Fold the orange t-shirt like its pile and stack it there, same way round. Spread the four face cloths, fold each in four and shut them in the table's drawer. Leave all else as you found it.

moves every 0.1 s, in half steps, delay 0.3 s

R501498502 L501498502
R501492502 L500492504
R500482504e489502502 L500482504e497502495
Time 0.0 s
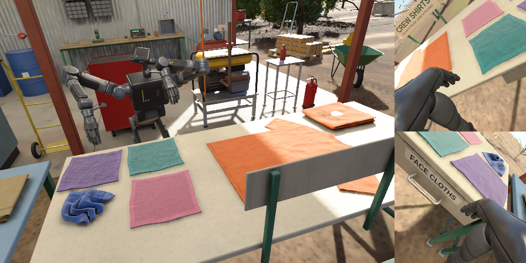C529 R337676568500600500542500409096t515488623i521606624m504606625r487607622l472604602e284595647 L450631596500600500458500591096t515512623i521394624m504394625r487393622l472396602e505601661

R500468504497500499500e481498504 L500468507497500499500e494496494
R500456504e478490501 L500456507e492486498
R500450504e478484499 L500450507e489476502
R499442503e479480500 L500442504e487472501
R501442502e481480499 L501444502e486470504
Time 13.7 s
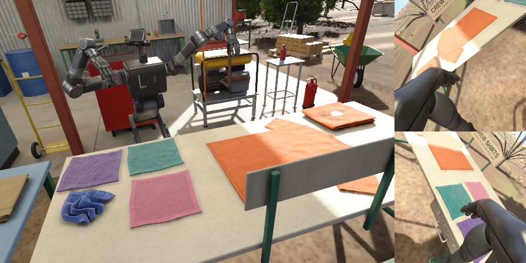C529 R366595591500600501577501436096t515488623i521606624m504606625r487607622l472604602e302609607 L562594715500600501474499597096t515512623i521394624m504394625r487393622l472396602e503561692

R497542502e497542490 L498542504e502540496
R498538504e497540490 L498538504e502540496
R497532506e500536488 L496534505e502538499
R497524506497500499500e507532484 L497524506e500536504
R497510506 L497512506499500498500e499522505
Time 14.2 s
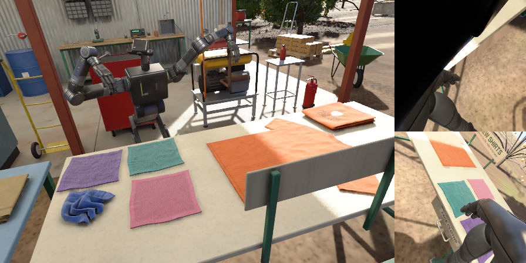C529 R366606591500600501577501436096t515488623i521606624m504606625r487607622l472604602e301620605 L562606715500600501474499597096t515512623i521394624m504394625r487393622l472396602e504571691

R497500506 L497502506
hold
hold
L500500500
hold
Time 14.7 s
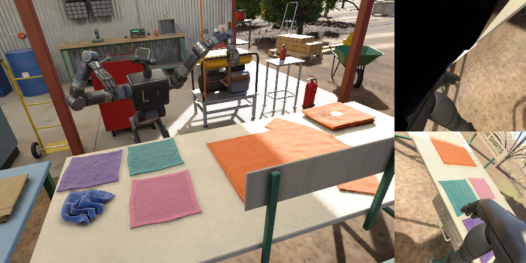C529 R365610592500600500577500436096t515488623i521606624m504606625r487607622l472604602e302626602 L562611716500600500474500597096t515512623i521394624m504394625r487393622l472396602e504577692

hold
R498492504e494494506 L498492504
R497478506499500498500e494480510 L497480506497500499500e497480506
R496460509e495466512 L496464509e496466509
R497450506497500499500e502456511 L495452507e496458509
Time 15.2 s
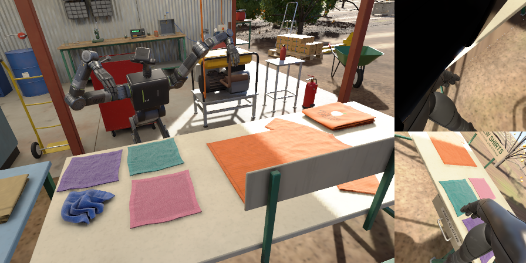C529 R365611592500600500577500436096t515488623i521606624m504606625r487607622l472604602e302626602 L562611716500600500474500597096t515512623i521394624m504394625r487393622l472396602e504577691

R498442504e508450507 L498440504e496456509
R498448501e508454507 L500446500e497460506
R500454500e504458507 L500454500e499462505
R500460500e500460512 L500460500e498462504
R498458501e500460512 L498458501e498460504
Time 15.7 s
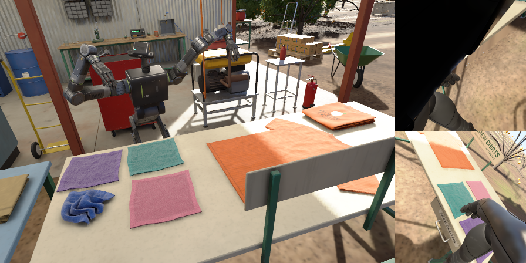C529 R365599593501600499577499436096t515488623i521606624m504606625r487607622l472604602e303615605 L561600717501600499474501597096t515512623i521394624m504394625r487393622l472396602e503567694

R498456501e498458513 L498456501e498460504
R498456501e500458512 L497456499e498460504
R500460500e499460510 L499458498e498462504
R502462499e501462509 L501460497e498462504
R501460497e501460509 L501460497e498462504
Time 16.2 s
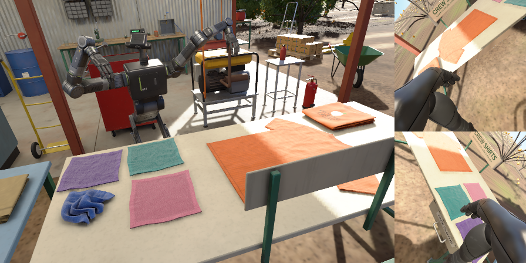C529 R365589593500600499577499436096t515488623i521606624m504606625r487607622l472604602e303604607 L561589717501600499474501597096t515512623i521394624m504394625r487393622l472396602e502557695

R499460498502500499500e502462508 L499460498e498464501
R499462498e504464507 L499460498e498464501
R501468497e501466506 L501466497e500464500
R501480497501500502500e500476507 L501478497e501472497
R501494497e501492502 L501492497503500501500e501488497
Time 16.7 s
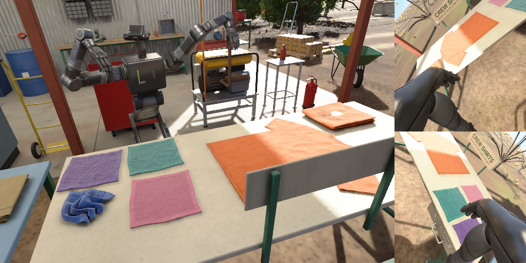C529 R365579593501600500577499436096t515488623i521606624m504606625r487607622l472604602e303594609 L561579717501600499474501597096t515512623i521394624m504394625r487393622l472396602e501548696

Le502500499
hold
hold
hold
hold
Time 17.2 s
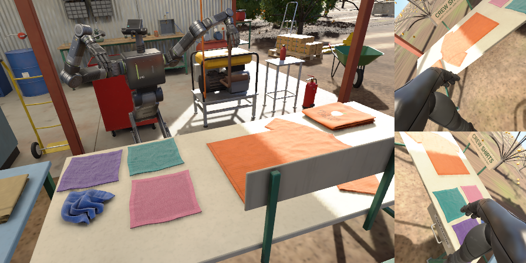C529 R365576592500600500577500436096t515488623i521606624m504606625r487607622l472604602e303592610 L561576716500600500474500597096t515512623i521394624m504394625r487393622l472396602e501545695

L499496503
L502496503499498498500
L505494504496494498500
L507494505495490496500e506506499
L511490507495486496500e510512497
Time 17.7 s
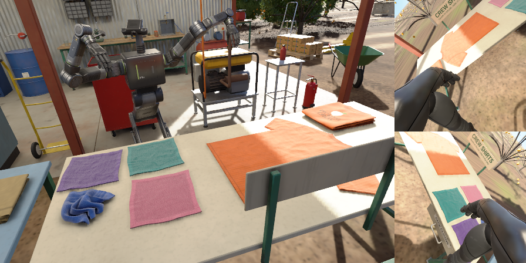C529 R365576592500600500577500436096t515488623i521606624m504606625r487607622l472604602e303592610 L562576716500600500474500597096t515512623i521394624m504394625r487393622l472396602e501545695

L517488509496482493500e513516495
L520484511495480491500e512514497
L524480514491478489500e513516499
L525476516490476487500e516520500
L526470517489472485500e519524496
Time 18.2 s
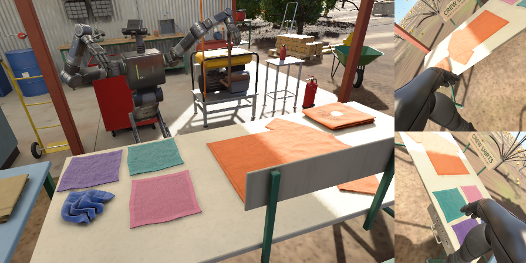C529 R365576592500600500577500436096t515488623i521606624m504606625r487607622l472604602e303592610 L565574717505600497464505593096t515512623i521394624m504394625r487393622l472396602e503547695

L528464516490470483500e519524496
L528456516489470481500e520526498
L527450515490472478500e521528500
L526440513488474475500e523534500
L523434508488476472500e523536500
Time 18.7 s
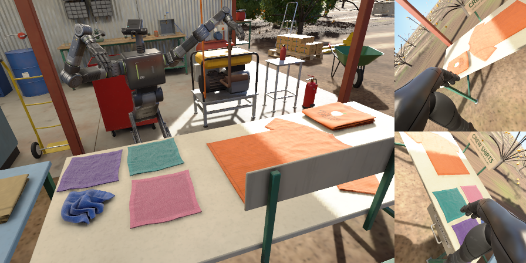C529 R365576592500600500577500436096t515488623i521606624m504606625r487607622l472604602e303592610 L572567721518598491445517582096t515512623i521394624m504394625r487393622l472396602e508553695

L518428499489478469500e523536500
L512420489488482468500e523540500
L505414476490488467500e524538505
L499420466490492467500e526546506
L497440455488496472500e529560506
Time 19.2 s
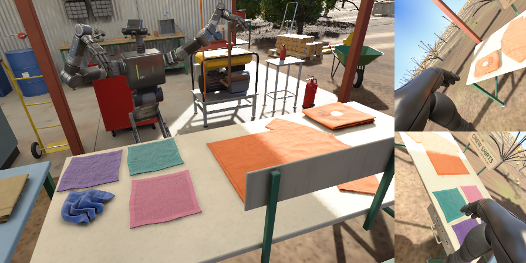C529 R365576592500600500577500436096t515488623i521606624m504606625r487607622l472604602e303592610 L579551723542590489436538567096t515512623i521394624m504394625r487393622l472396602e513561695

L501470449484498479500e535574512
L503496445481500488500e538588522
Re507502496 L498512441480504493500e539598531
L487518434484508496500e534596543
L472522424487516498500e528590549
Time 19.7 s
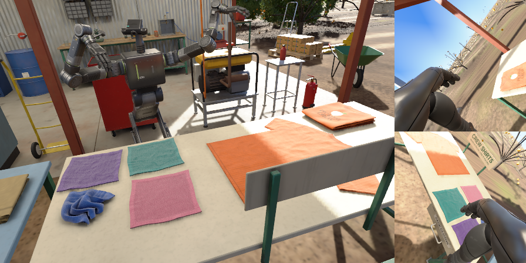C529 R365576592500600500577500436096t515488623i521606624m504606625r487607622l472604602e303592610 L580537714561578484443557559096t515512623i521394624m504394625r487393622l472396602e519572697

L460534415492522502500e522588554
L449548407496526509500e517578557
L437560403500528516500e512566565
L425578402506532522500e508560569
L417594407513532530500e504550571
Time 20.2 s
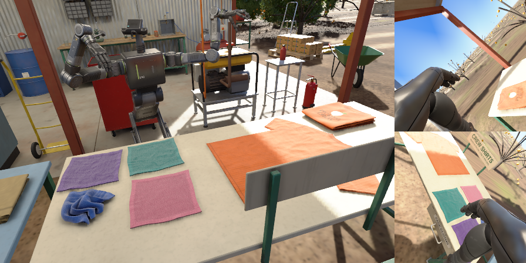C529 R365576592500600500577500436096t515488623i521606624m504606625r487607622l472604602e304592609 L575543693560574469450565557096t515512623i521394624m504394625r487393622l472396602e527598710

L408606417517532537500e501536573
L412612431526532538500e499520579
L436600454538534522500e500492583
L474580478543534507500e499466582
L503564498539534500500e495454579
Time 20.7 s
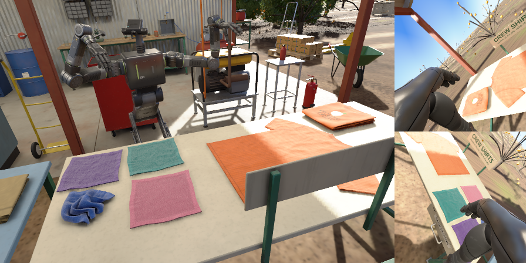C529 R365576592500600500577500436096t515488623i521606624m504606625r487607622l472604602e304592609 L558563672537586464454551572096t515512623i521394624m504394625r487393622l472396602e528609724

L520558514533530502500e490450582
L526558524527524503500e486454580
L527558535522518506500e480460574
L528554541517514509500e479464568
L529552546514510513500e476464562
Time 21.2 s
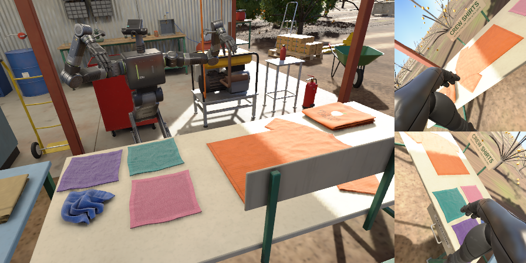C529 R365576592500600500577500436096t515488623i521606624m504606625r487607622l472604602e304592609 L551586668520597489474516595096t515512623i521394624m504394625r487393622l472396602e526600748

L528546549510506513500e477468557
L527540551507502512500e476474551
L527534551503498510500e476478546
L525532551502496511500
L521528548501496509500
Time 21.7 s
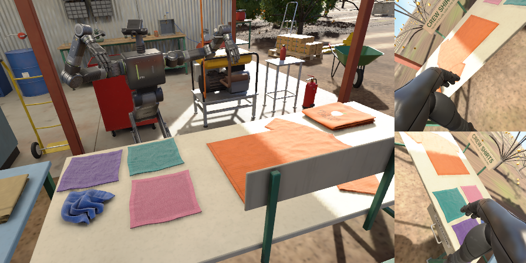C529 R365576592500600500577500436096t515488623i521606624m504606625r487607622l472604602e304592609 L557599678511599500483502598096t515512623i521394624m504394625r487393622l472396602e522593760

L518522543500496507500
L517516537499496505500
L513512530499496505500
L509508523499496503500
L506506515
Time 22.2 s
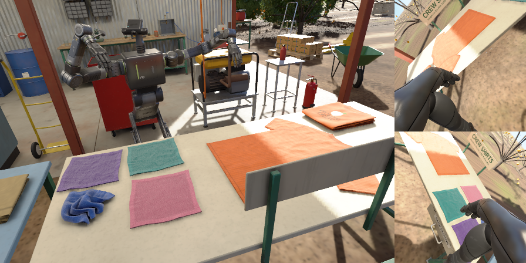C529 R365576593500600500577500436096t515488623i521606624m504606625r487607622l472604602e304592609 L563607690503600501480500598096t515512623i521394624m504394625r487393622l472396602e516588770

L501502506
hold
L497498499500500500500
hold
hold
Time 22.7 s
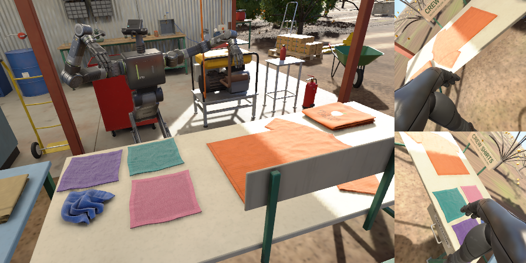C529 R365576593500600500577500436096t515488623i521606624m504606625r487607622l472604602e304592609 L565609696500600500478500598096t515512623i521394624m504394625r487393622l472396602e513586773

hold
hold
hold
L500498496
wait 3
B501501500
B503504499
B506509498
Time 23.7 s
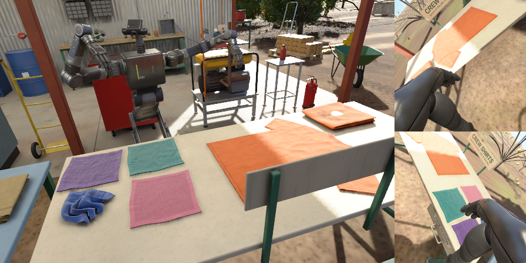C529 R365576593500600500577500436096t515488623i521606624m504606625r487607622l472604602e304592609 L565609695500600500478500598096t515512623i521394624m504394625r487393622l472396602e514586773

B511515498
B515521497
B519526496
B523531495
B526535494
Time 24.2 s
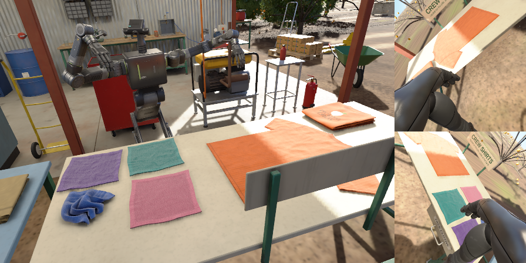C529 R370576592500600500576500435096t515488623i521606624m504606625r487607622l472604602e310592609 L571609693501600500478500598096t515512623i521394624m504394625r487393622l472396602e521586771

B529540493
B533544492
B535547492
B538551492
B540555491
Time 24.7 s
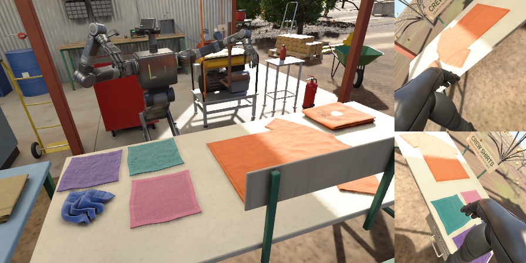C529 R389576588500600500575500434096t515488623i521606624m504606625r487607622l472604602e326592606 L591609685500600500480500598096t515512623i521394624m504394625r487393622l472396602e540586765

B542557491
B543558490
B543558491
B544560490
B545561490
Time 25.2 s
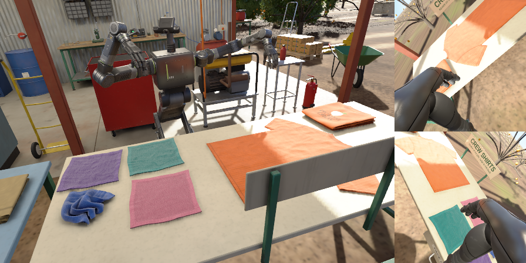C529 R419576580500600500573500431096t515488623i521606624m504606625r487607622l472604602e356592601 L625609671500600500484500599096t515512623i521394624m504394625r487393622l472396602e574586753

B545561490
B544559490
B543558490
B541556491
B540554491
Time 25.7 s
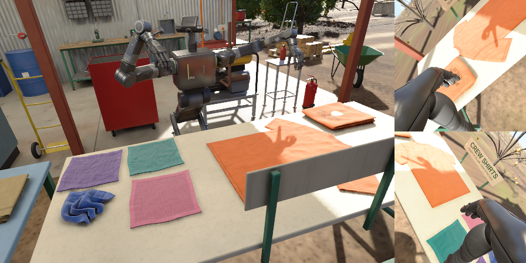C529 R454576571500600500570500429096t515488623i521606624m504606625r487607622l472604602e391592594 L662609654500600500487500599096t515512623i521394624m504394625r487393622l472396602e614586738

B538551491
B536548492
B533546493
B531542493
B527537494
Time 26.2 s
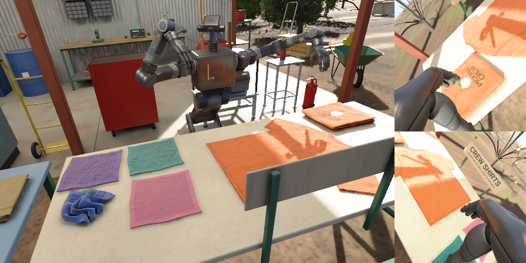C529 R486576560500600500567500426096t515488623i521606624m504606625r487607622l472604602e427592585 L698609636500600500491500600096t515512623i521394624m504394625r487393622l472396602e657586720

B523532495
B520527496
B516522496
B512516497
B508511498
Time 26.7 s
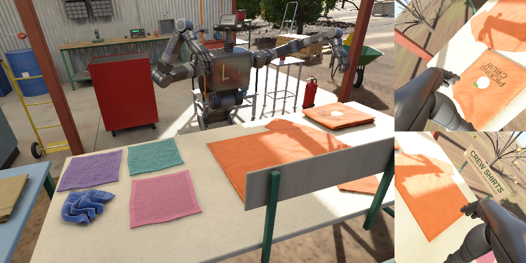C529 R506576553500600500566500425096t515488623i521606624m504606625r487607622l472604602e447592580 L719609625500600500493500600096t515512623i521394624m504394625r487393622l472396602e680586710

hold
hold
hold
hold
hold
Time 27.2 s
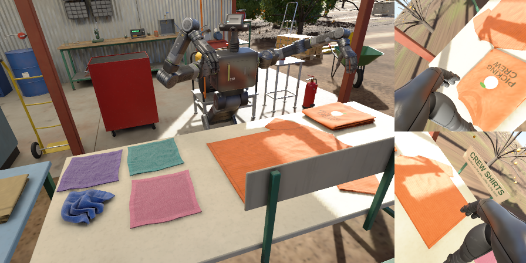C529 R511576551500600500565500424096t515488623i521606624m504606625r487607622l472604602e453592578 L725609622500600500494500600096t515512623i521394624m504394625r487393622l472396602e686586707

hold
hold
hold
hold
B498500500
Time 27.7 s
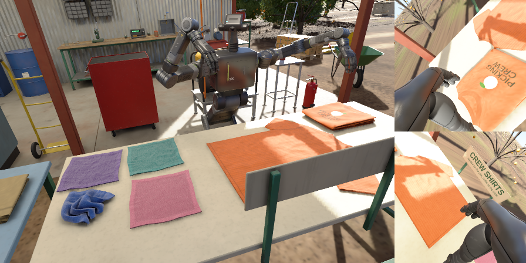C529 R511576552500600500565500424096t515488623i521606624m504606625r487607622l472604602e453592578 L724609622500600500494500600096t515512623i521394624m504394625r487393622l472396602e686586707

B491497500
B479493499
B465489499
B453487498
B445484498
B442483498
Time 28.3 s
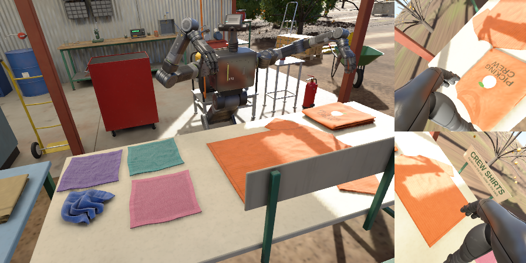C529 R510576554500600501565501424096t515488623i521606624m504606625r487607622l472604602e451592582 L723610624500600500494500600096t515512623i521394624m504394625r487393622l472396602e683586710

B444483498
B447484498
B455487498
B466490499
B478493499
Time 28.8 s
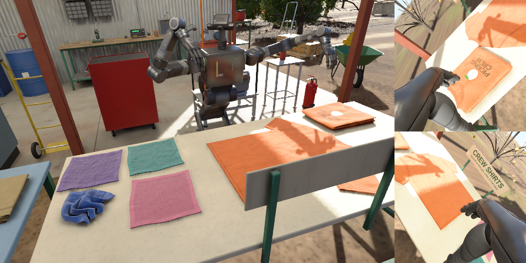C529 R490575583500600500565500424096t515488623i521606624m504606625r487607622l472604602e432592612 L705609651500600500494500600096t515512623i521394624m504394625r487393622l472396602e666586738

hold
hold
hold
hold
hold
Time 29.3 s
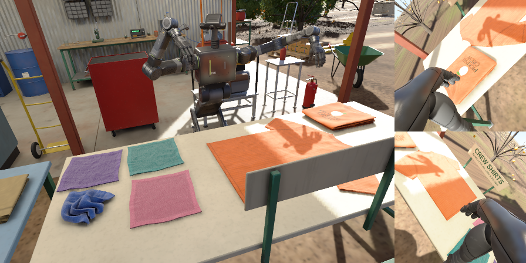C529 R483576595500600500565500424096t515488623i521606624m504606625r487607622l472604602e426592621 L697609662501600500495501600096t515512623i521394624m504394625r487393622l472396602e660587746

hold
hold
hold
hold
R510530473500504500500t500503501i500497501m500497500r500497500l500498501e485506513 L470518471500498500500t500497501i500503501m500503500r500503500l500502501
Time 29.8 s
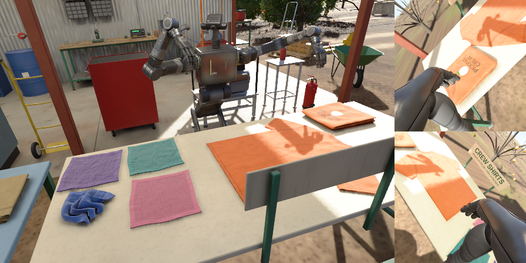C529 R483576594500600500565500424096t515488623i521606624m504606625r487607622l472604602e426592621 L698609662500600500495500600096t515512623i521394624m504394625r487393622l472396602e660586747

R520562451500510500500t500508501i500492501m500491500r500491500l500494503e471508526 L440534447500496500500t500492501i500508501m500509500r500509500l500506503
R524584438500512500500t500512501i500489501m500488500r500488500l500492504e475520521 L421546430500494500500t500488501i500511501m500512500r500512500l500508504
R523584436500514500500t500511500i500488500m500488500r500488500e491526508 L422546429500494500500t500488500i500512500m500512500r500512500
R526584437500512500500t500511500i500489500m500488500r500488500l500496502 L422548429500494500500t500489500i500511500m500512500r500512500l500504502
R529580437499512498500t500512500i500489500m500488500r500488500l501493503 L423546431500494500500t500488500i500511500m500512500r500512500l501507503
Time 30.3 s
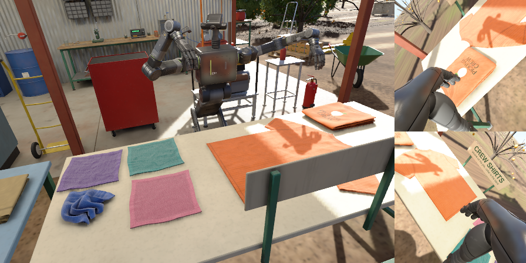C529 R486583588500600500561500421092t515493624i521599626m504601625r488601622l472600604e422594624 L691614655500600500493500600091t515507624i521400626m504400625r488399622l472400604e660587746

R529582437499512498500t500514500i500488500m500488500r500488500l501488503 L424546433500494500500t500486500i500512500m500512500r500512500l501512503
R526580437499514498500t500512500i500489500m500488500r500489500l501484502 L424546433498494501500t500488500i500511500m500512500r500512500l501516502
R524580438500514500500t500504500i500498500m500499500r500495500l500490500 L423546431498494501500t500495500i500502500m500501500r500505500l500510500
R527580438500512500500t501518497i500491499m500495499r500496500l500494500 L422546432500494500500t501482497i500509499m500505499r500504500l500506500
R528580440498512501500t500501500i500497500m500497500l499500500 L423546434500494500500t500499500i500503500m500503500l499500500
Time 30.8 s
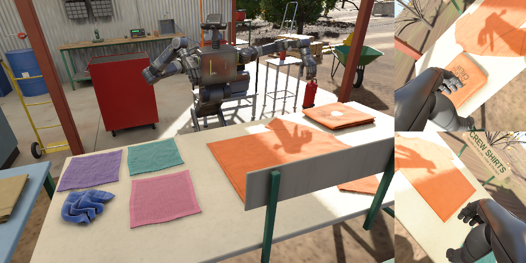C529 R493604573500600500553500415054t515512624i521581626m504582625r488582622l473587609e424602622 L672626638500600500488500599054t515487624i521419626m504418625r488418622l473413609e665591737

R528580440497512499500t500505499i500495499l500498500 L424546433500494500500t500492499i500507499m500505499l500502500
R526580441497514499500t499494501i500501500 L424546433500494500500t499506501i500499500m500501500
R525580439500514500500 L424546433500494500500
R527582438500514500500 L423546434498494501500e491556408
R527580438499512498500 L423546434497494499500e484554408
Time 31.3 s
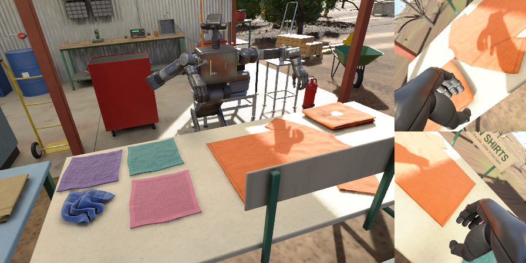C529 R500624557500600500543500410038t515522624i521573625m504575625r488576622l473578609e431610618 L654638621500600500482500598035t515477624i521427625m504425625r488424622l473422609e668605717

R526580441497512499500 L423544434499494498500e478550406
R527578443498512501500 L422546437500494500500
R527578443498512501500 L424544436500494500500
R524572445497512499500 L428542440500494500500
R515546466 L452528461
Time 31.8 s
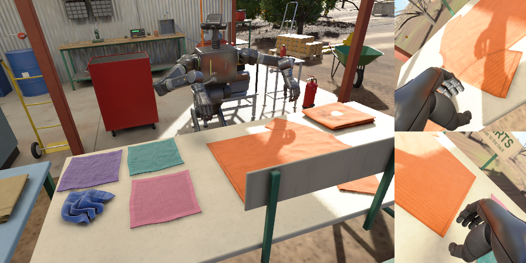C529 R507645542500600501533501406041t515519624i521575625m504575625r488576622l473578609e442619613 L635650604500600500477500597041t515481624i521425625m504425625r488424622l473422609e664618694

R506516487
R500496500500502500500
L500496504
R499496503500500500500
hold
